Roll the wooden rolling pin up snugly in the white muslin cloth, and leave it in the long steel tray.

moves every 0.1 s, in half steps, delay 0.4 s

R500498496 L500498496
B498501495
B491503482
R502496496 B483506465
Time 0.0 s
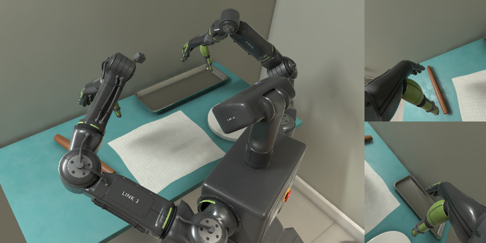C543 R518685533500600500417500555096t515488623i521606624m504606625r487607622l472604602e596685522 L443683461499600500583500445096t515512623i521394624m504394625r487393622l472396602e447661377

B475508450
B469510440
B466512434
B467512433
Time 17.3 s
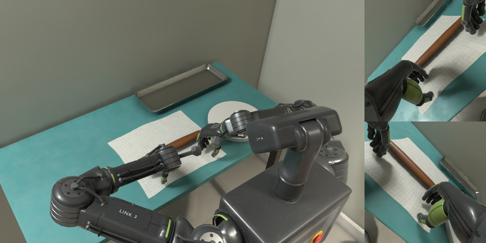C543 R530737469500600500427500568036t515522624i521572625m504572626r488573622l472575610e614707487 L488737438500600500542500409036t515478624i521427626m504428625r487427621l472425610e444671364

hold
R502500500 L500500500
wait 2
L502498498
hold
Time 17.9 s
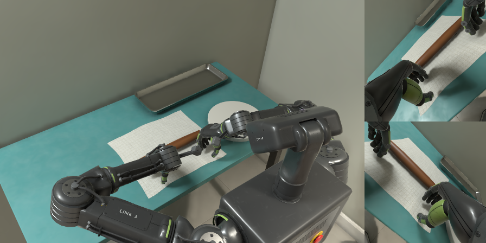C543 R530737469500600500427500568036t515522624i521572625m504572626r488573622l472575610e614707487 L488737439500600500542500409036t515478624i521427626m504428625r487427621l472425610e444671364

R500500500 L502500498
R500506502 L500506500
R498514504 L498514502
R498520504 L498520502
R498520504 L500522502
R498518502 L502520500
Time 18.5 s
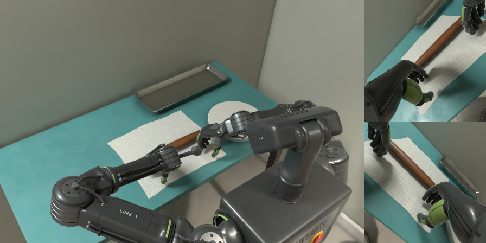C543 R530737470500600500427500568036t515522624i521572625m504572626r488573622l472575610e614707487 L488737439500600500542500409036t515478624i521427626m504428625r487427621l472425610e444671364

R500514498 L502518496
R500512498
Rm500501500 Lm500499500
Rt500499501
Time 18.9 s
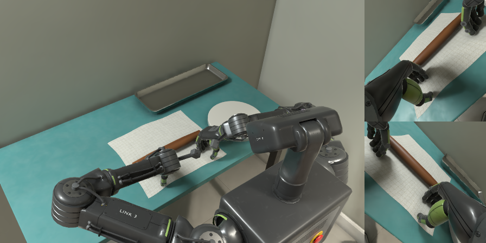C543 R529742471500600500427500568036t515522624i521572625m504572625r488573622l472575610e615709487 L487741440500600501542501409035t515479624i521429625m504428625r487427621l473425610e444674365

Lt501501501
Rt501505500i500497500m500499500r500494500l500494500 L500516498t501495500i500503500m500501500r500506500l500506500
R500510502500500500500t502520495i500489498m500494499 L498512500500500500500t502482496i500510498m500505499
R498510504t504533488i499482495m500490497l500495499 L498510502t504469490i500517496m500509498
R496508504t504534486i499481494m500489497r500496500l500496499 L498510504t504466486i499520494m500511497r500503500l500503500
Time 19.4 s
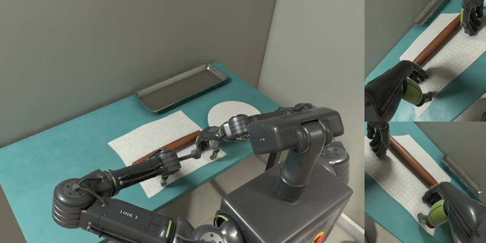C543 R529742471500600501427499568036t514522624i521572625m504572625r488573622l472575610e615710487 L487741440500600501542501409035t514478624i521428625m504428625r487427621l473425610e444674365

R498506502500500500500t503520491i500486496m500492498r500496500l500496500 L498506502i499515495m500509498r500504500l500504500
Rt502513495m500494500r500495500l500495500 L498504500t501490496i500510497m500506499r500505500l500505500
R500504502t502514493i500486496m500495499r500495500l500495500 L498504500t502489495i500512496m500505499r500505500l500505500
R498504502t502515493i499485495m500495499r500495500l500495500 L498504502t502490496m500504500r500505500l500505500
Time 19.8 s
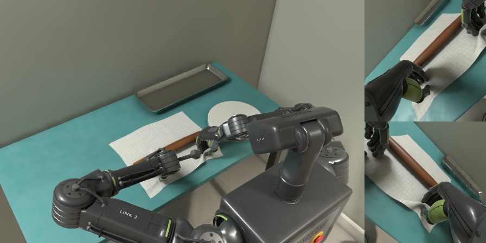C543 R528742472500600501427499568000t517546617i520559622m504564622r488567622l472569609e615710487 L487742440500600502542502409002t517455618i521440623m504435623r487433621l472431610e444674365

R496506502t502516492i498484495m500495499r500496500l500496500 L498504502t502487494i499514495m500504500r500505500l500504500
R496506502t502517491i498484494m501495499r500497500l500497500 L498504504r500504500l500504500
R498506502t503518491i499483494m501494499r500497500l500497500 L498504504t503486493i499515495m501504499r500503500
R498506504t503519490i499482493 L498506504t499516508i500498502m500498503r500499500l500500499
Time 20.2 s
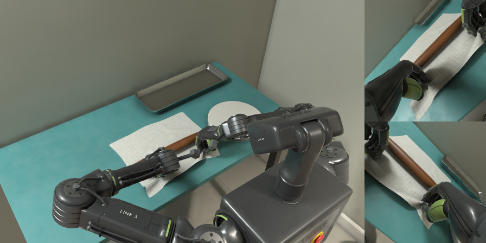C543 R528742472499600501427499568000t517549617i522559623m504557622r488561622l472563609e615710487 L487742441500600502542502409000t516448616i521443623m504444621r487439621l472437610e444675366

R498508504m500494498r500498500l500498500 L498506504t499512508i500499502m500499503r500505500l500506500
R498508504t503520489i498480492m500493497r500498500l500498500 Lt500509506i500500501m500501502l500505500
Rr500498500 L498506502t501500502i500501501m500502501r500505500l500505500
R500506502l501498500 Lt501498501i500502501m500504501r500505500l501505500
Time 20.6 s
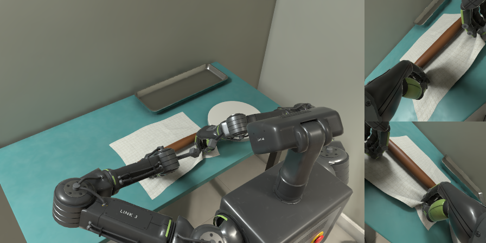C543 R527742473499600501427498568000t517549618i522559624m504556623r488557622l472558609e614710487 L486741442500600502542502409000t516448617i521444624m504445622r487444621l472442610e444675366

R500504500t504521489m501493497r500499500 L500504500t500497501i500503501m500504501r500505500
R502498498t504521488 L500500498t500496500i500505500m500505500e502494502
R507490493i500479491r500499500 L505492492i500506499m500505499e502488498
R509482487t504522488i500478491m500492497l500499500 L510484485i500507498m500504499
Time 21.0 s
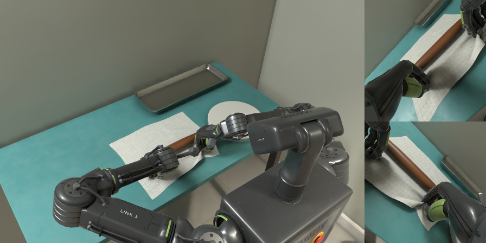C543 R527742473499600501427498568000t516549619i520559625m504555623r488554622l472556609e614710487 L486741443500600502542502409000t515457624i521445625m504447625r487449622l472447609e444674366

R518478478 L515480475498500500500t502480493i499510496m500505497
R525480466498500498500r500499500 L522482464t504466484i498517492m501508495
R532488463496500496500t504522487i500477490m501491496r500498500l500499500 L526486458496500498500t506457476i497522489m501511493
R534492461496500496500t504523487i500476490 L526490456
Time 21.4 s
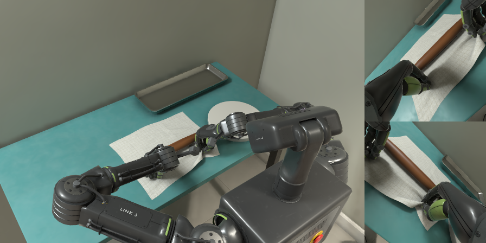C543 R527741473500600500427499568000t516549619i520560625m504555624r488553622l473555609e614709487 L486740442500600501542501409000t515457625i521447626m504451626r487453622l473451610e444673366

R534492461496500496500 L526492458496500498500t501505500i500503499m499499499r500496500l500497500
R532492463496500496500l500499500 L526492458494500497500e504484496
R523494472i499475490m502491496r500499500 L519492468m497499500e504486498
R512496485t504523486l500499500 Lt501484492i499512495m499504498
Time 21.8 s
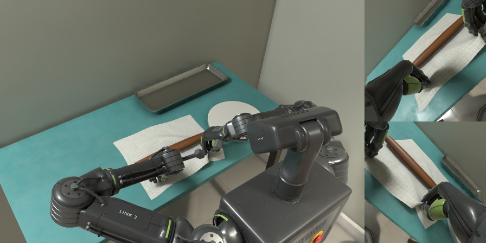C543 R533738466501600499427502568000t516550619i521560626m503554624r488552622l473554609e614708487 L491737434501600499542499409000t515452624i522446626m507450626r487453622l473451610e444671364

Lt501485494i499509497m500503499
Rt504524486i499475489m501490495l500499500 Lt501495498i499504499m500501500
Rr500499500 Lt501499499i499502499m500500501
Rm500490495 L502498498t500499500m500501500
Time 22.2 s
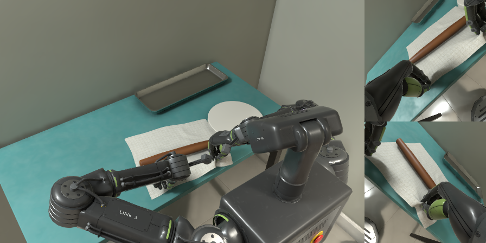C543 R538737459503600497427504568000t516550620i520560626m504554625r488551622l473553609e615707487 L495736427502600497542496409000t515457624i521448626m504450625r487449622l473448610e444669362

Lt500498499
Rt502524485 Lt501497499m500500499
Ri495475489l500499500
hold
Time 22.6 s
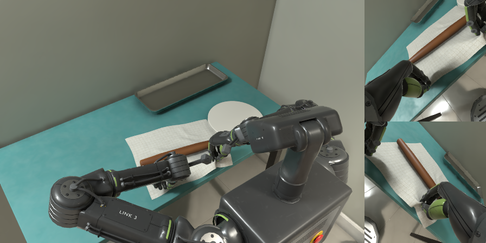C543 R538737459503600497427504568000t518550620i524560626m505553625r488550622l472552609e615707487 L495736427502600496542496409000t514457623i522448626m504450626r487449622l473448610e444669362

Lt500497499
Lm500501500
hold
hold
hold
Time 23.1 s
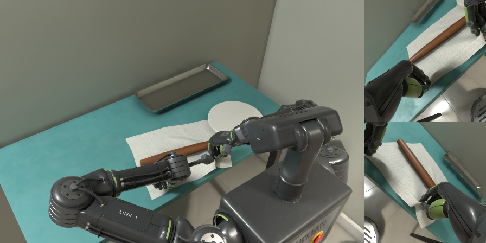C543 R538737459503600497427504568000t518551620i525559626m504550623r488549622l472551609e615707487 L495736427502600496542496409000t514457624i522448626m504450625r487449622l473448610e444669362

hold
L500498500t500498499i500501500m501500500r500499500l499499500
L498498504t500506500i501494501m500493500r500493501l499494500
L495496510502500502500t500517501i502485501m500481502r500486501l499484500
L490494515504500502500t500523501i500480500m500480501r500484500l499482500
L490494517t500517500m500487499l500486500
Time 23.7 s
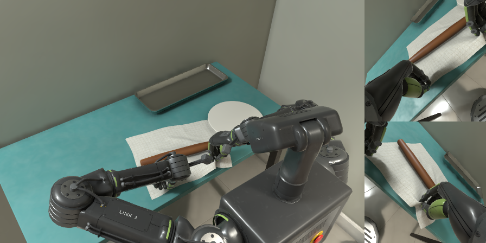C543 R538737459503600497427504568000t518551620i525559626m504550623r488549622l472551609e615707487 L495736427502600496542496409000t514457624i522448626m504450625r487449622l473448610e444669362

L488496519504500500500i498493499m500494499r500491499l501492499
L488496519504500502500
L488494517504498502500
L492496515t500500501
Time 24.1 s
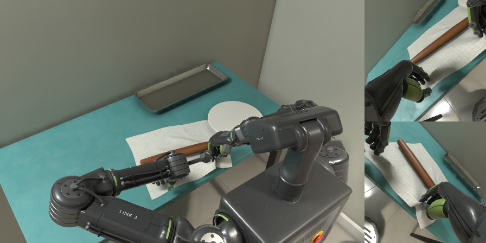C543 R538737459503600497427504568000t518551620i525559626m504550623r488549622l472551609e615707487 L494735429501600498542497409022t514471624i523434627m504434627r487436622l472433610e444669362

L495500512502500500500t501499501i500501500
L497504506
L498504502502500502500
L500502500
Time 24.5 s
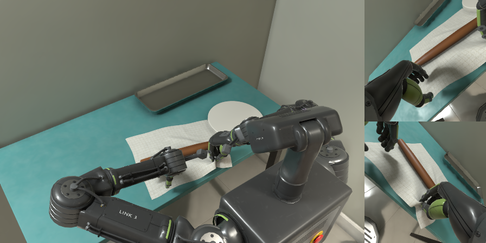C543 R538737459503600497427504568000t518551620i525559626m504550623r488549622l472551609e615707487 L491735434500600500542500409037t514480624i521427626m504428625r487428621l473425609e444670363

hold
hold
L500504498
L500512498
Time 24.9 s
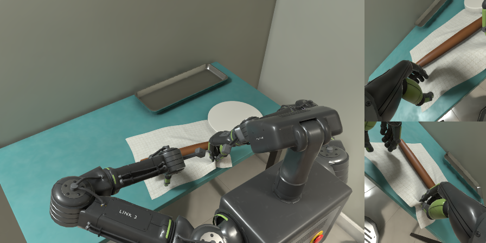C543 R538737459503600497427504568000t518551620i525559626m504550623r488549622l472551609e615707487 L490735436500600501543501410036t515479625i521428626m504428625r487427621l473425609e444670363

L500520500
L500524500
L500522500e499506506
L502518498
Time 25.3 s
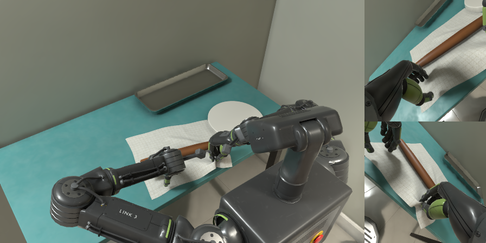C543 R538737459503600497427504568000t518551620i525559626m504550623r488549622l472551609e615707487 L490736436499600501542501409036t515479625i521428626m504428625r487427621l473425609e444671364

L502512498500500500500
hold
hold
hold
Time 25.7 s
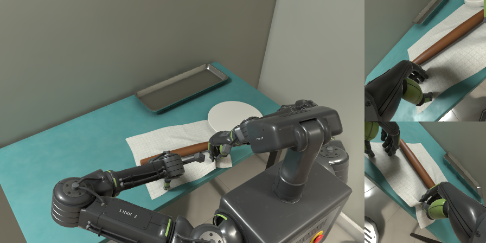C543 R538737459503600497427504568000t518551620i525559626m504550623r488549622l472551609e615707487 L490741436499600501542501409036t515479625i521428626m504428625r487427621l473425609e444673365

L498510496500500500500t502499500i500499500
Li500501500r500504500l500504500
L498510500t502490498i500506499m500503499r500507500l500507500
Lt502479495i499511497m500506498
L498510502t504468489i499517495m500509497
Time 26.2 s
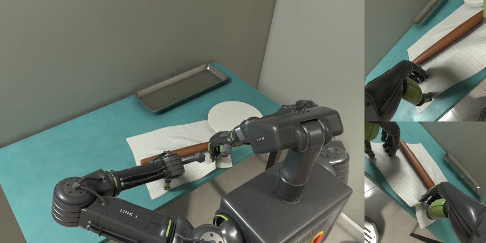C543 R538737459503600497427504568000t518551620i525559626m504550623r488549622l472551609e615707487 L490741436500600501542501409036t514479624i521428626m504428625r487427621l473425609e444673365

L498508502t504469487i499517494m500509497r500502500l500502500
Lt502480491i500513496m500507499r500503500l500504500
L500504500i500512497m500506500r500504500l500504500
L498504502t502484493i500514496m500505500r500505500l500505500
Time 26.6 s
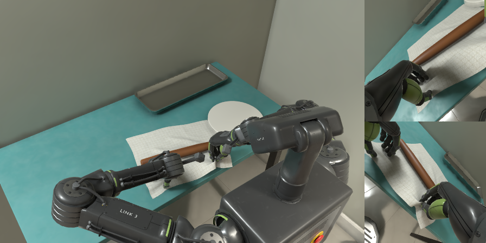C543 R538737459503600497427504568000t518551620i525559626m504550623r488549622l472551609e615707487 L490741437500600501542501409022t515470622i521434624m504431624r487433621l472431609e444673365

L498506504t502483492i499516495m501505499r500505500l500505500
L498506504t503482491i499517494m501505499r500505500l500504500
L498506502t503482491i498518494m500505499r500504500l500504500
L498508502t503481490
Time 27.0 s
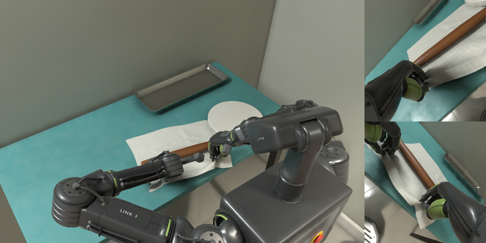C543 R538737459503600497427504568000t518551620i525559626m504550623r488549622l472551609e615707487 L489742437500600502542502409000t517452618i521441623m504441622r487437621l472435609e444674365

L498508502t503480489i498519493m500506498r500502500l500503500
L496508502t504479488i499520492m501507497r500502500
L496508502m501507498r500503500l500502500
Lt505478488
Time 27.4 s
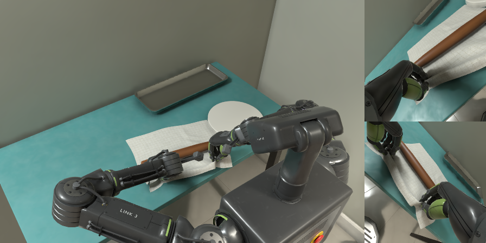C543 R538737459503600497427504568000t518551620i525559626m504550623r488549622l472551609e615707487 L489741438500600502542502409000t516452618i522442624m504444623r487443621l472441609e444674366

L498506498i502521492m501508497l500501500
L499502494t506477488l500501500
L501496492i504522491m501509495r500501500l500501500
L503486486t507476487i504523491m501510495l500502500
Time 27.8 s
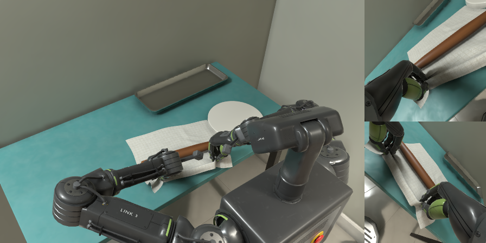C543 R539737459503600497427504568000t518551620i525559626m504550623r488549622l472551609e615707487 L489741439500600502542502409000t514453619i517441625m504444624r487446622l472444609e444674366

R502498498 L508478481m501511495r500502500
L517478472i504524490
L522484462t505476486l500501500
L522486458
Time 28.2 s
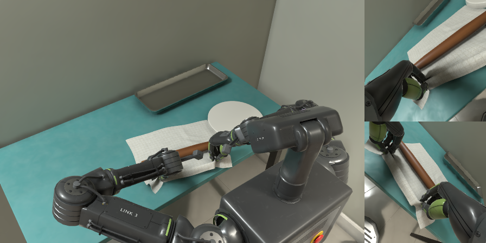C543 R538737459503600497427504568000t518551620i525559626m504550623r488549622l472551609e615707487 L489741439500600501542501409000t512452619i516441625m504443625r487447621l472445609e444673366

L522488462e501486492
L515492475
L507496489498500500500
hold
